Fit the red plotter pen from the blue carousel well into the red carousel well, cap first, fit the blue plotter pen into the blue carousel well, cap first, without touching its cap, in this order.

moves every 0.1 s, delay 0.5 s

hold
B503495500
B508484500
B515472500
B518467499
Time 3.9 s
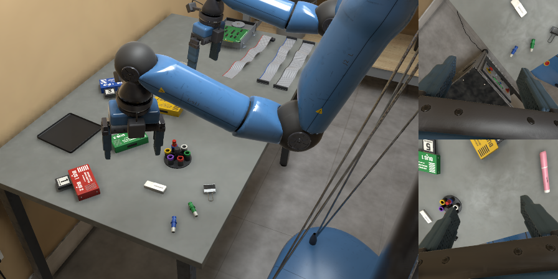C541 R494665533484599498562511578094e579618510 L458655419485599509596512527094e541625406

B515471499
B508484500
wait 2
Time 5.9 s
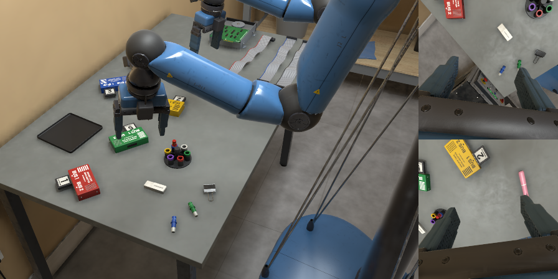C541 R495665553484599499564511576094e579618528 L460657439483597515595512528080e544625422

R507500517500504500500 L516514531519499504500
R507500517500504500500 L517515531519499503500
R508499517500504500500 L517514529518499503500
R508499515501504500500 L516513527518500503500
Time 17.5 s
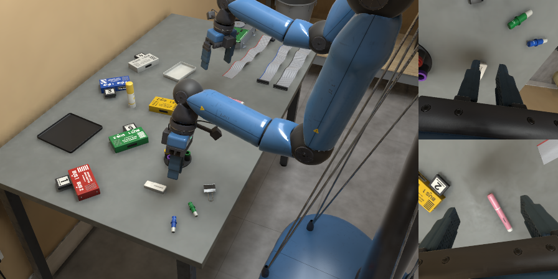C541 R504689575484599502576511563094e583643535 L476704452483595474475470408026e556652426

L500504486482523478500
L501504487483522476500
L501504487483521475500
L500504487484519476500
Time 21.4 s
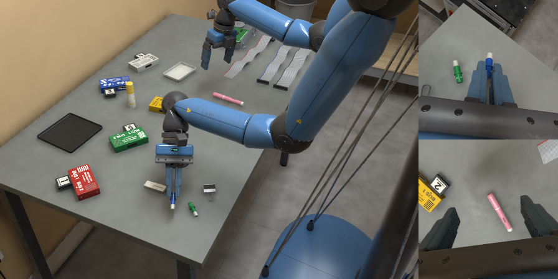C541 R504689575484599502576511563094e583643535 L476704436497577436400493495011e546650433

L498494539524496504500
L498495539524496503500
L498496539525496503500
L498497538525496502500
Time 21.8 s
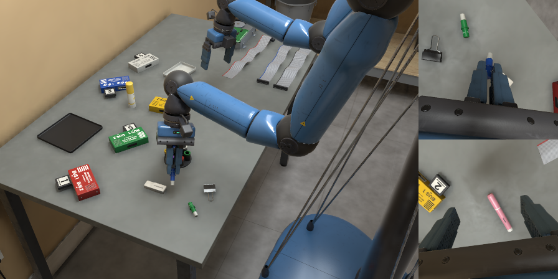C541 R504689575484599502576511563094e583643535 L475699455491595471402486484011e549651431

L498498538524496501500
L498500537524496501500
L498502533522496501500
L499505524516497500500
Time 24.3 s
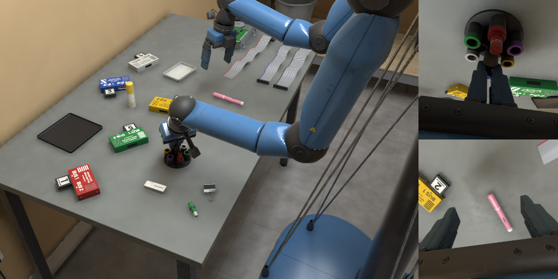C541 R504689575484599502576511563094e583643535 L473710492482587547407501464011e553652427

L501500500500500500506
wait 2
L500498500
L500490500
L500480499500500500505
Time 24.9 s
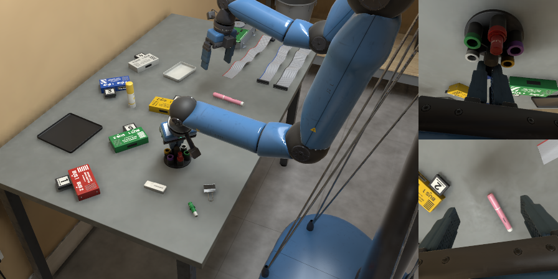C541 R504689575484599502576511563094e583643535 L473710492482586547407500463011e554652427

L501474497502500500500
L502471495505501502516
L504471490509501504500
L506472486513500505522
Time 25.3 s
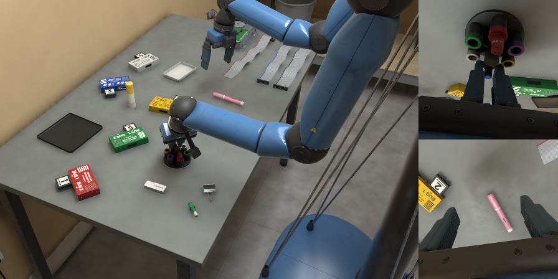C541 R504689575484599502576511563094e583643535 L473710492482587547407500464017e554652427

L506474485515500505500
L505475485515500505506
L504479488512500504500
L503485491509500503500
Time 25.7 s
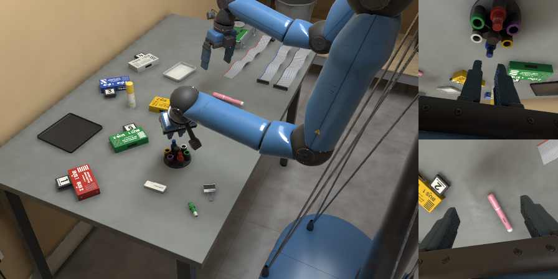C541 R504690575484599502576511563094e583643535 L473698491480583552407500464029e556653426

L502493496505500502500
L501498499
hold
hold
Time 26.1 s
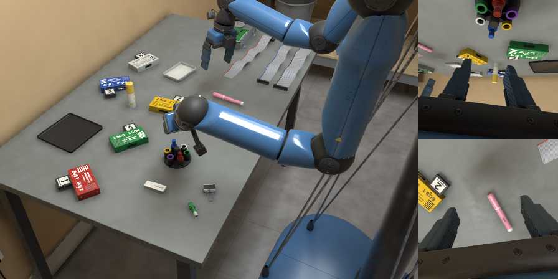C541 R504689575484599502576511563094e583643535 L476687484474569568407501464050e566654420

hold
hold
hold
hold
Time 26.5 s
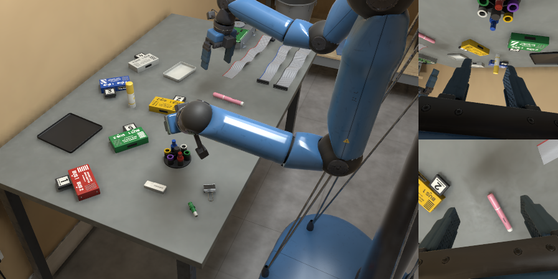C541 R504689575484599502576511563094e583643535 L477684483473564572407501464050e569654419

hold
hold
hold
hold
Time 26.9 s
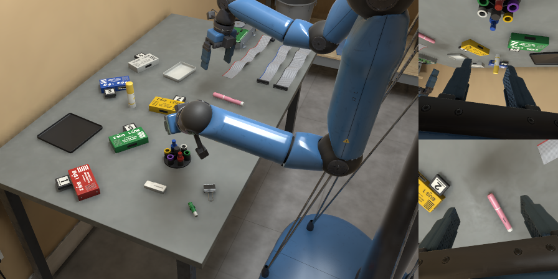C541 R504689575484599502576511563094e583643535 L477684483473564572407501464050e569654419

hold
hold
hold
hold
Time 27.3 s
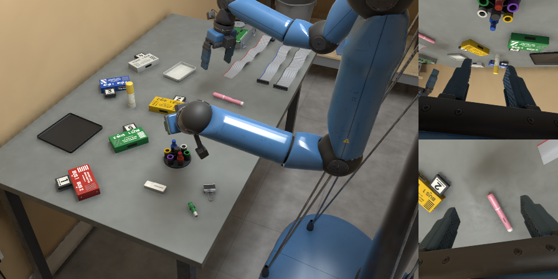C541 R504689575484599502576511563094e583643535 L477684483473564572407501464050e569654419

done
